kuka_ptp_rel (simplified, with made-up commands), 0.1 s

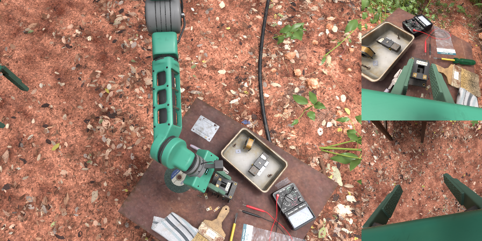R joints 14 -62 34 147 141 135 -117, 215 -239 295, 24 14 -96, 82 -55 12, 104. L joints -14 -4 26 62 -28 -77 -81, 564 264 93, 52 58 -63, 75 -66 0, 37. Torso joints 36. Base. Camera 597 112 943, -31 9 -95, 29 96 0

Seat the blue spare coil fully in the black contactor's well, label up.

R: PTP_REL {A1 -0.34, A2 -0.01, A3 -0.27, A4 0.19, A5 0.11, A6 -0.21, A7 0.46}
L: PTP_REL {A1 0.20, A2 -0.02, A3 -0.15, A4 -0.12, A5 -0.25, A6 0.39, A7 -0.03}
L: GRIP(32.5)
